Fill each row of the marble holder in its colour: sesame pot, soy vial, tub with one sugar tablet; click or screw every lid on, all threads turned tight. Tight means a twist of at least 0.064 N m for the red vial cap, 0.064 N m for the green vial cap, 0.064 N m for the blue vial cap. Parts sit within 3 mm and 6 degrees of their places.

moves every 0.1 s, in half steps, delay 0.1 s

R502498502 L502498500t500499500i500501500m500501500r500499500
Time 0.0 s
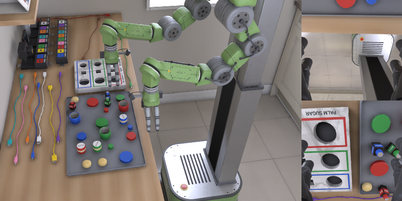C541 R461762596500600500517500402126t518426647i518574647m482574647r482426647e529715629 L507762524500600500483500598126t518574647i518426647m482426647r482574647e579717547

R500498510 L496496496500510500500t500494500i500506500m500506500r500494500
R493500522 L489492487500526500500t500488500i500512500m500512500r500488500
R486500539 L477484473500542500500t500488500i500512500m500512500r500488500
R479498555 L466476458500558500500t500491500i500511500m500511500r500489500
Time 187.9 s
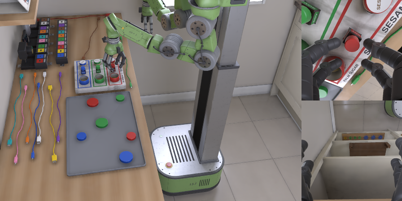C541 R502790766500600500518500402126t518426647i518574647m482574647r482426647e536744699 L461772628500600500577500564033t518524647i518476647m482476646r482524647e532723600

Lt500494500i500505500m500505500r500495500
L504498498
Lt500494500i500505500r500495500
L502500498500504500500t500495500i500505500m500505500r500495500
L500500496500522500500t500498500i500502500m500502500r500498500
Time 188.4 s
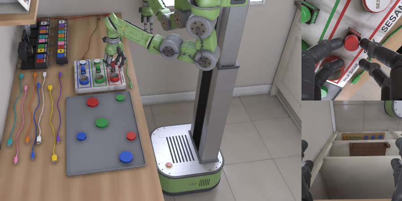C541 R502790766500600500518500402126t518426647i518574647m482574647r482426647e536744699 L461772628500600500577500563021t518518647i518481647m482481646r482519647e532723600

L498500494500544500500t500493497i500509497m500508497r500491497
L494500494500568500500t500488495i500517493m500515494r500484493
L490500494502586500500t500486494i500520492m500518493r500482492
L488498495502594500500t500488495m500512495
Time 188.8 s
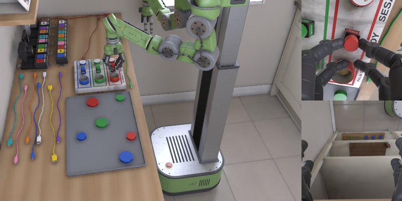C541 R502790766500600500518500402126t518426647i518574647m482574647r482426647e536744699 L459772627500600500598500522016t518515646i518483646m482493642r482506642e530725600

L486500497500596500500i500518493m500506498r500494498
L488498499500598500500t500489496i500516494m500504499r500496499
L488498501500596500500t500490497i500514495m500503500r500497500
L490500506500596500500t500491497m500502500r500498500
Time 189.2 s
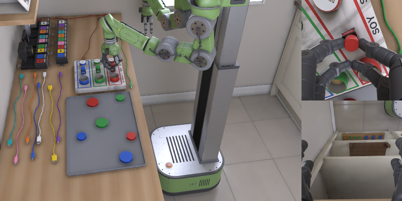C541 R502790766500600500518500402126t518426647i518574647m482574647r482426647e536744699 L456772627500600500588500452016t518515646i518483646m482493643r482506643e526728601

L492500508500596500500t500492497i500512496m500501500r500499500
L494500510500596500500t500493497i500509497m500499500r500501500
L494498510502596500500t500495498i500507498m500497501r500503501
L495498512502596500500t500496498i500506498m500496501r500504501
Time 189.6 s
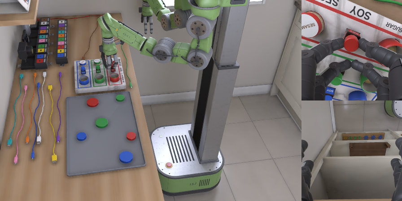C541 R502790766500600500518500402126t518426647i518574647m482574647r482426647e536744699 L454772629501600500534500406017t518515646i518482646m482492644r482508643e523730603

L499500512500596502500t500497499m500496501r500504501e494504508
L501500512500596502500t500496499i500506498e496500506
L505498512500596500500t500494498i500509497m500501499r500499499e498500506
L507498512500596500500t500492497i500511496m500504498r500495498e500502506
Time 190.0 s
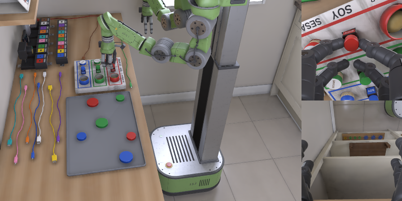C541 R502790766500600500518500402126t518426647i518574647m482574647r482426647e536744699 L454773632500600500464500407017t518516647i518482646m482489644r482511644e522731604

L510500510500596500500i500512496m500505498e504500504
L512500509502594500500t500492497r500496499e506500502
L514498509502594500500e506502502
L514498507500596500500e506502500
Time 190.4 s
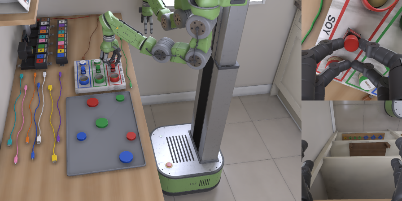C541 R502790766500600500518500402126t518426647i518574647m482574647r482426647e536744699 L455773635500600500416500445017t518515646i518483646m482492643r482507643e523731605

L516500505500598500500i500511496m500500501r500500501e508500500
L516500501500596500500t500493498i500510497e510500496
Re500502500 L518500499500596500500t500494498m500499500r500501500e514498497
L516498495502596500500i500509497m500499500r500501500e512500495
